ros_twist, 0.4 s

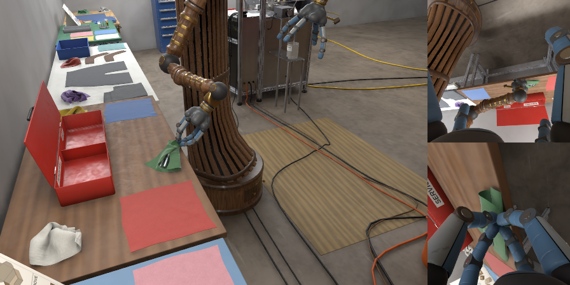R 200 -722 880, -42 -52 -75, 91 -28 -32, 9, tips 0 -15 176, 10 -3 174, -2 13 175, -11 1 174. L 561 -263 1241, -29 -18 -94, 94 -22 -25, 195, tips 0 110 179, 146 0 157, 0 -110 179, -146 0 157. Base. Camera 984 -1693 1599, -46 73 -51, 86 51 -3

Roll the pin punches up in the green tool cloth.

right_twist: {linear: {x: 0.000, y: 0.000, z: 0.000}, angular: {x: 0.00, y: 0.00, z: 0.00}}
right_gripper: {position: 0.027}
right_thumb: {thumb_x: 0.000, thumb_y: -0.026, thumb_z: 0.011}
right_index: {index_x: 0.038, index_y: 0.002, index_z: 0.015}
right_middle: {middle_x: 0.000, middle_y: 0.039, middle_z: 0.018}
right_ring: {ring_x: -0.040, ring_y: 0.001, ring_z: 0.017}
left_twist: {linear: {x: 0.000, y: 0.000, z: 0.000}, angular: {x: 0.00, y: 0.00, z: 0.00}}
left_gripper: {position: 0.195}
left_thumb: {thumb_x: 0.000, thumb_y: 0.000, thumb_z: 0.000}
left_index: {index_x: 0.000, index_y: 0.000, index_z: 0.000}
left_middle: {middle_x: 0.000, middle_y: 0.000, middle_z: 0.000}
left_ring: {ring_x: 0.000, ring_y: 0.000, ring_z: 0.000}
cmd_vel: {linear: {x: 0.000, y: 0.000}, angular: {z: 0.000}}
